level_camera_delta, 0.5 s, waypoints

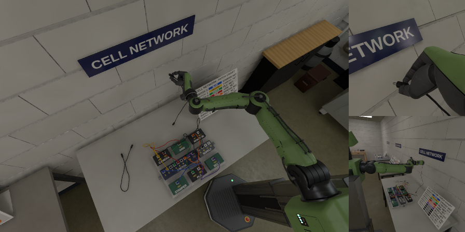R 9 710 567, -75 36 55, 44 -36 83, 1, tips 16 34 125, 16 57 126, 7 44 64, -10 43 56. Base. Camera 2116, 2 91 42, 100 -2 0

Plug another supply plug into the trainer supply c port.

R469509497518476468499t500509498i502492497m500500500r500500500 B500500500
